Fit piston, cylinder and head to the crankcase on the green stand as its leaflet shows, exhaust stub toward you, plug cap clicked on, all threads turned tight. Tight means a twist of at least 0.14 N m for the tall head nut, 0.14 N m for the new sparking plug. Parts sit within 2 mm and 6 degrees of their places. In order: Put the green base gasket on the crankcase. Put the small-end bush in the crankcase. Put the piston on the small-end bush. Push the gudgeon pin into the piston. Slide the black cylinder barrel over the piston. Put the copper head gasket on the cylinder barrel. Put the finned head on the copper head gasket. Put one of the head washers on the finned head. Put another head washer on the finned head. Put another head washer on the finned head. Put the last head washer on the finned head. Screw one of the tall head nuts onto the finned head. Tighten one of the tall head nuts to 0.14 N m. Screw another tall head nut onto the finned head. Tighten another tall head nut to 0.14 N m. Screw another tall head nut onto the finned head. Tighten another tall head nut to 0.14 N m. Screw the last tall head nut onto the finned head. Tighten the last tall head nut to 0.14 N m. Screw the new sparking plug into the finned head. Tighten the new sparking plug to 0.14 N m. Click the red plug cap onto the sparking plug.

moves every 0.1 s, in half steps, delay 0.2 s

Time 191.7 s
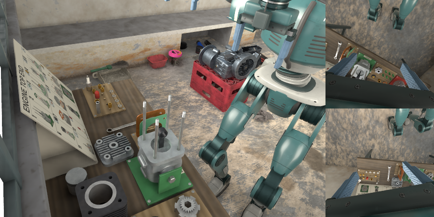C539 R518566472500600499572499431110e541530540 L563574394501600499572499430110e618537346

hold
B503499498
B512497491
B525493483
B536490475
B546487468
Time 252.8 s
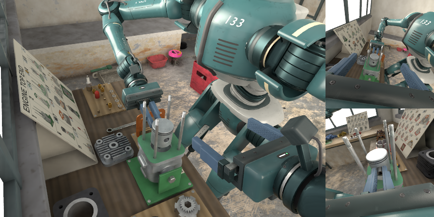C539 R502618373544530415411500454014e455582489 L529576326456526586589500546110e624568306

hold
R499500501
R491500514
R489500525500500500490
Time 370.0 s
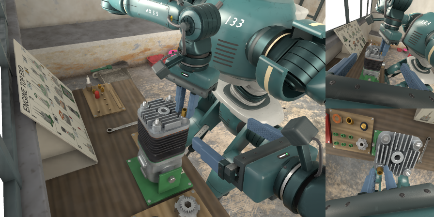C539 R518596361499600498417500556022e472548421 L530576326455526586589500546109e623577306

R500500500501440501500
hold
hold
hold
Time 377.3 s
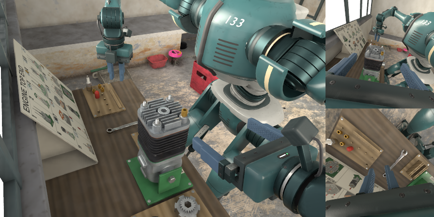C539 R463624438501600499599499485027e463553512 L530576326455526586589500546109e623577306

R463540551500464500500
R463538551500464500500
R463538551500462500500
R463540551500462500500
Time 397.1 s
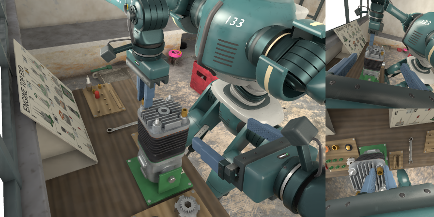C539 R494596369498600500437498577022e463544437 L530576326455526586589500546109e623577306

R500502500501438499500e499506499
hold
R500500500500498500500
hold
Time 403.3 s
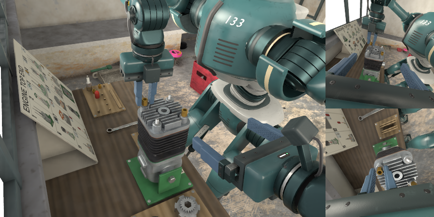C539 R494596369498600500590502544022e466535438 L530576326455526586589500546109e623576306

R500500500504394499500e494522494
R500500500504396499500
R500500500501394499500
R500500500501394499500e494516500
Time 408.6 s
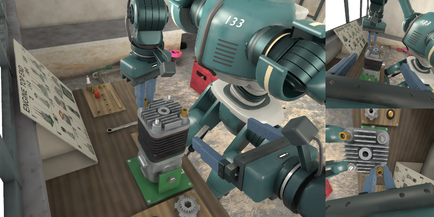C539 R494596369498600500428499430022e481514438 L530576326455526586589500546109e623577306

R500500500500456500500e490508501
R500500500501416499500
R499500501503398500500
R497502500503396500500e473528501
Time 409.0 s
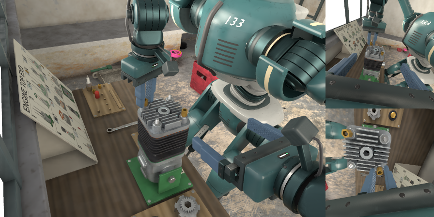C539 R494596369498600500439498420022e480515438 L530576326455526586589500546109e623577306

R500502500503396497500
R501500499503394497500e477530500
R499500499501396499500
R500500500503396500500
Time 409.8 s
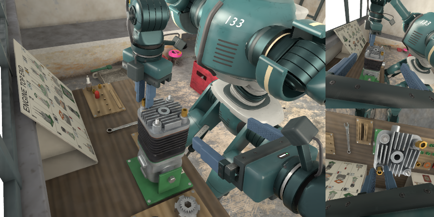C539 R494596369497600500581502442022e469528438 L530576326455526586589500546109e623577306

R500500500501394499500
R500500500503394497500e490522499
R500500500504396499500
R501500499503396500500
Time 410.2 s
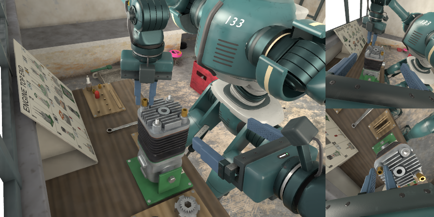C539 R494596369498600500598502519022e466534438 L530576326455526586589500546109e623577306

R500502500501396499500e493518499
R499500501501394499500
R500500500503394500500
R500500500503394500500
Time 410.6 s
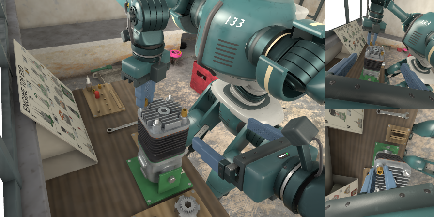C539 R494596369498600500555501583022e464539438 L530576326455526586589500546109e623577306

R500500500504396499500e496516499
R500500500504396499500
R501500499501396499500
R500502500501396499500e496514499
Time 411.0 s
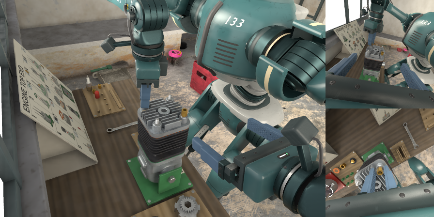C539 R494596369497600500478499597022e463544437 L530576326455526586589500546109e623577306

R499500501503396500500
R501500501503402500500
R501502501501440499500
R500500500501478499500
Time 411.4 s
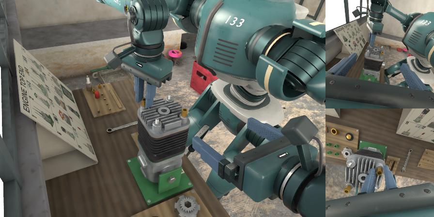C539 R494596369497600500414498552022e462547437 L530576326455526586589500546109e623576306

hold
hold
R500500500500502500487
hold
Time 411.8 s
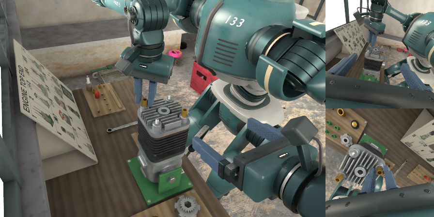C539 R494596369498600500404498526022e462549436 L530576326455526586589500546109e623576306

hold
hold
R500500500499506501500
R500500500499542501500e501486504
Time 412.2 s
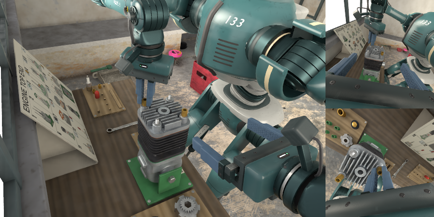C539 R494596369498600500404498527013e462549436 L530576326455526586589500546109e623576306

R500500500499582501500
R500500500497600503500
R499500499497600503500e504482501
R499500499497602503500
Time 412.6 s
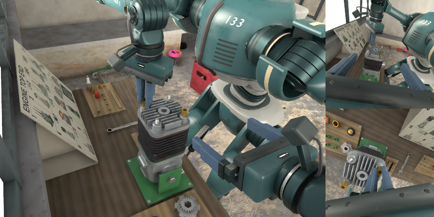C539 R494596369498600500418498557013e462547437 L530576326455526586589500546109e623577306

R499500499497602503500
R499500499497602503500e506480503
R499500499497602503500
R499500499497602503500e507478501
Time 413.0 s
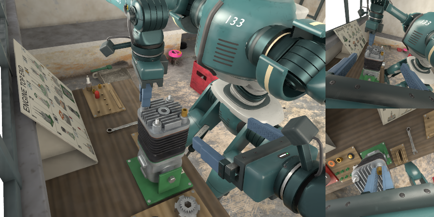C539 R494596369498600500481500598013e463544437 L530576326455526586589500546109e623576306

R499500499499600501500
R499500499497602503500e508476503
R499500499497602503500
R499500499497602503500
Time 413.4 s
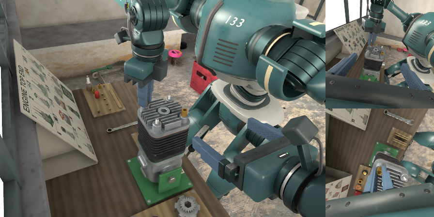C539 R494596369498600501555501583013e464539437 L530576326455526586589500546109e623576306

R499500499497602503500e510474504
R499500499496602504500
R499500499496602504500
R499500499497602503500e514472503
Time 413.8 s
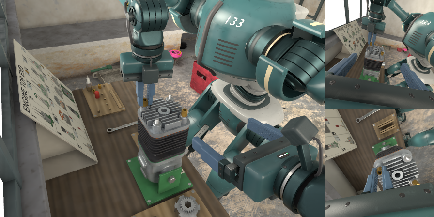C539 R494596369498600501598501520013e466535438 L530576326455526586589500546109e623577306

R500500500497600503500
R500500500496602504500
R500500500497602503500e520468500
R500500500497602503500
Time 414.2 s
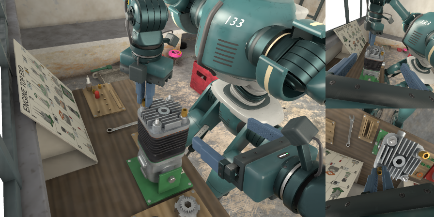C539 R494596369499600501584502445013e469529438 L530576326455526586589500546109e623577306

R500500500499602504500
R500500500500602503500e525470497
R500500500499602501500
R500500500497602503500e528468497
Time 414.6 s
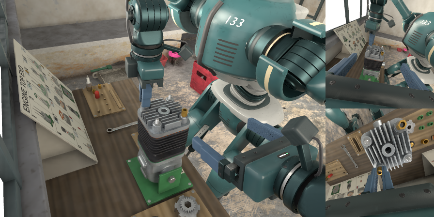C539 R494596369498600500521500402013e473523438 L530576326455526586589500546109e623577306

R500500500497596503500
R500500500499560501500
R500500500500522500500
hold
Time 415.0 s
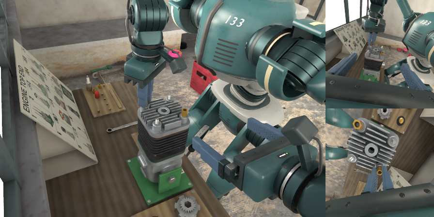C539 R494596369498600500448499415013e478517438 L530576326455526586589500546109e623576306

hold
R500500500500502500510
R500500500500502500509
hold
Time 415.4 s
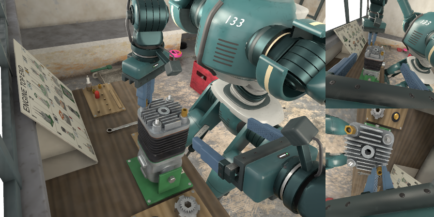C539 R494596369498600500441499420013e479516438 L530576326455526586589500546109e623576306

hold
R500496500
R497482506500498500500
R491468514500494500500
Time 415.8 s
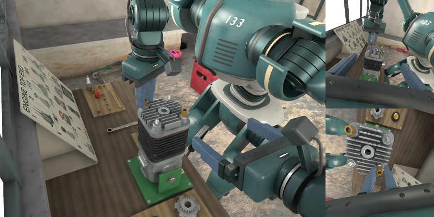C539 R494596369498600500440499420022e479516438 L530576326455526586589500546109e623576306

R476478541500484500500e484488547
R462498569500476500505e470494569
R453518583501472499500e460506579
R452530588501470499500e457514582
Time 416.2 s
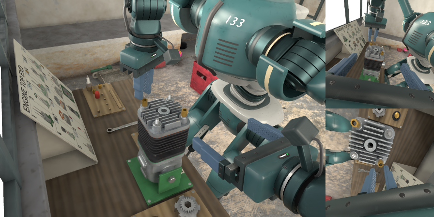C539 R491592373497600500445498417022e477514444 L530576326455526586589500546109e623577306

R453538586501468499500e460520582
R455540585501470499500e466526579
R456544583501470499500e470530581
R456544583500470500500e476532583
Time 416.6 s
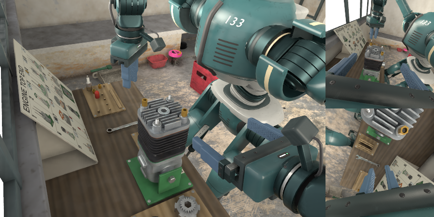C539 R481597392498600499466499406027e469517462 L530576326455526586589500546109e623577306

R455544585500470500500e481536583
R455546585501470499500e484544586
R455548582501470499500e484562589
R456548581501470499500e488574593
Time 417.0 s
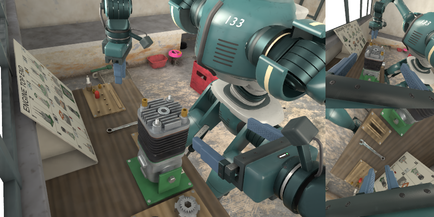C539 R471607411499600499488499401027e463524481 L530576326455526586589500546109e623577306

R456548581501470499500e498578592
R456548581501470501500e510580589
R456550581501470501500e520578585
R456550581501472499500e528566576
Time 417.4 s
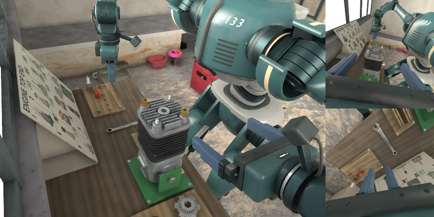C539 R461618430500600499512499401027e462540502 L530576326455526586589500546109e623577306

R456552581501470499500
R457552579500470500500e538548561
R456552578500470500500
R457554579503470500500
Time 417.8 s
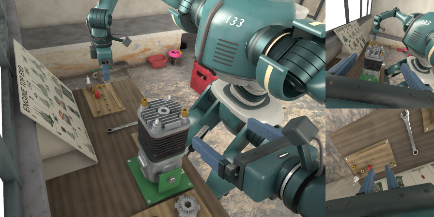C539 R451629448500600499534499406027e468555519 L530576326455526586589500546109e623576306

R459554575501470501500
R463552568500472500500
R472546554500478500500
R480536537500484500500
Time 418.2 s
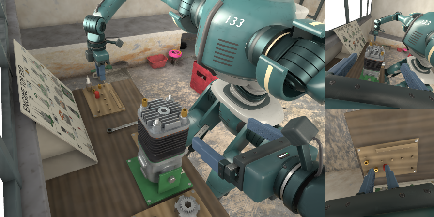C539 R442641465500600500554500416027e476562528 L530576326455526586589500546109e623576306

R490518518
hold
hold
hold
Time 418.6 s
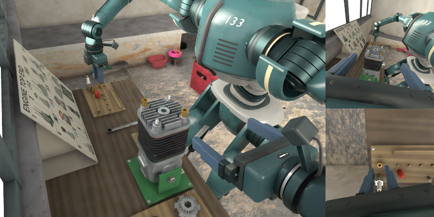C539 R437649474500600500564500423027e478564530 L530576326455526586589500546109e623576306

hold
hold
R500500497500498500500
hold
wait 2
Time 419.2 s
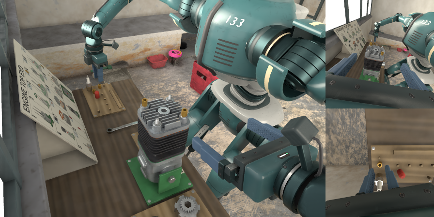C539 R437649474500600500565500424027e478564530 L530576326455526586589500546109e623576306

R500518500500502500497
R501536499
R501540499
R501534501e492512491
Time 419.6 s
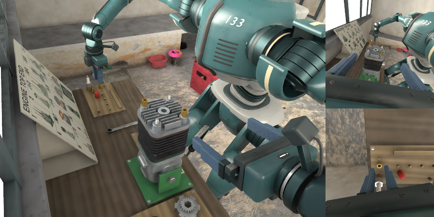C539 R437652474500600500564500423024e477564530 L530576326455526586589500546109e623576306

R501518501e499510496
Re501506499
R500500500
hold
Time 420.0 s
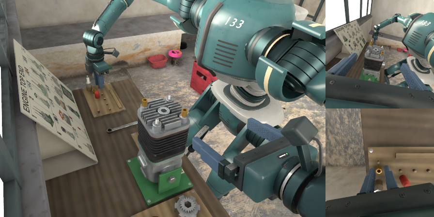C539 R438658474500600500564500423024e475566528 L530576326455526586589500546109e623577306

hold
R500500500500500500485
hold
hold
hold
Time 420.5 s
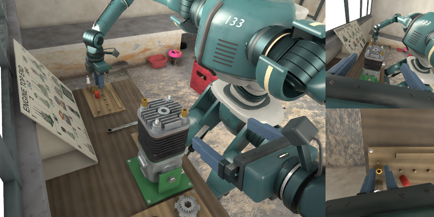C539 R438658474500600500564500423023e475566528 L530576326455526586589500546109e623577306

hold
hold
R500478497500498500500
R501456493500492500500
R509448483500480500500
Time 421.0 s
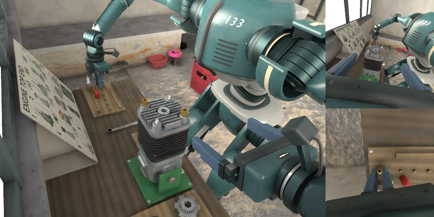C539 R438658474500600500564500423013e475566528 L530576326455526586589500546109e623577306

R514450472501468499500
R520454463501462499500
R523456458500462500500
R524458456500462500500
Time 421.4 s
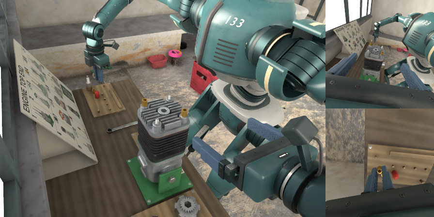C539 R439647470500600500575500433013e477565529 L530576326455526586589500546109e623577306

R526462455500462497500
R526464452500462497500
R524464453500462500500
R524464453500462500500
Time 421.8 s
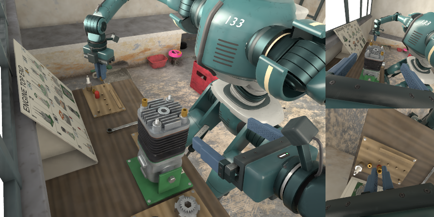C539 R445638460500600501591500458013e474563527 L530576326455526586589500546109e623577306

R526466452500462500500e476478470
R526466452500462500500
R526466452499462499500
R526466452499462499500
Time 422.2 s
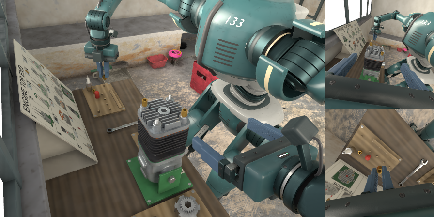C539 R450630450500600501599501487013e469559521 L530576326455526586589500546109e623576306

R526468452500462500500
R527468451500462500500
R526468449500462500500e479474453
R527468451500462500500
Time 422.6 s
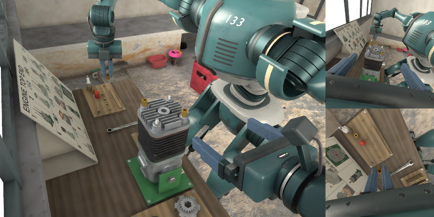C539 R456622439499600501599501516013e463555513 L530576326455526586589500546109e623576306

R527468451501462499500
R527470451500464497500
R527470451499464499500
R527470451499462501500
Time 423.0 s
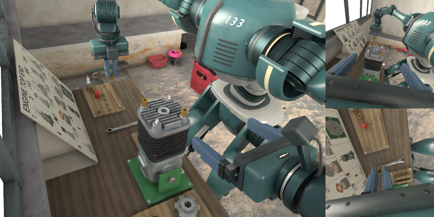C539 R462615428499600501589501545013e459550501 L530576326455526586589500546109e623577306

R526470449500462500500
R526470449500462500500e494474443
R527472451500462500500
R528472449499462499500
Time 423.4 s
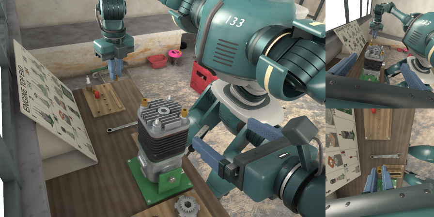C539 R468608416498600501573500568013e456546490 L530576326455526586589500546109e623577306

R527472448499462499500
R527472448500462500500
R527474448500462500500
R528474449500462500500
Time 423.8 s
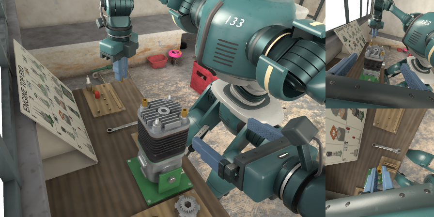C539 R474602405498600500550500587013e455542477 L530576326455526586589500546109e623577306

R528474449500462500500e510484445
R527474448500462500500
R528474446497462500500
R528476446497464500500
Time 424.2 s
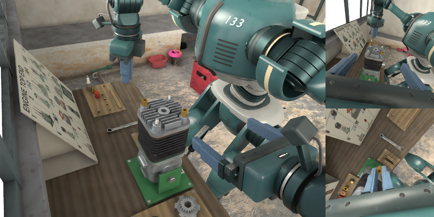C539 R480596394498600501522500598013e456539464 L530576326455526586589500546109e623577306

R528478446500464500500
R530478448500462500500
R530478448499462499500e521492448
R528480446500462500500e524492448
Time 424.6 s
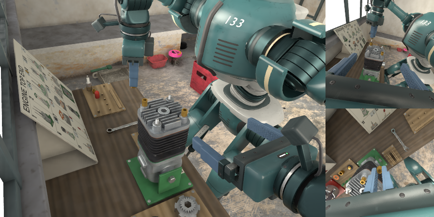C539 R487591382498600499493500600013e459538452 L530576326455526586589500546109e623577306

R530482445499462501500e527496445
R531486444497462500500e528500446
R530488445499462499500
R530494445500462500500
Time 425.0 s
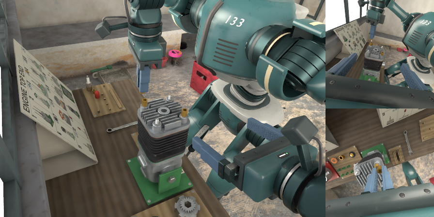C539 R493586370498600499464500593013e464537439 L530576326455526586589500546109e623576306

R528504446500462500500
R524518456499466499500
R517526469497470500500
R509518486499482501500
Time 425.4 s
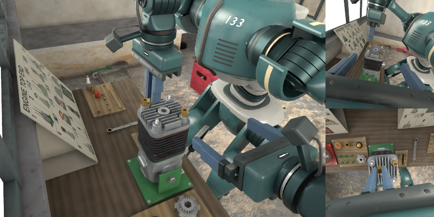C539 R500585357498600498439500579013e471539427 L530576326455526586589500546109e623576306

R504508496
hold
hold
hold
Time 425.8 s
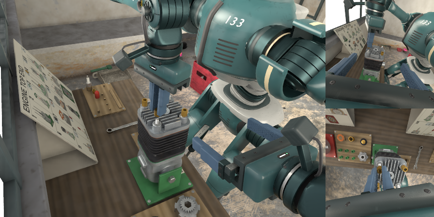C539 R502589353499600498428501569013e473541423 L530576326455526586589500546109e623576306

hold
hold
R499500501
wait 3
R503510500499500499500
R503522500
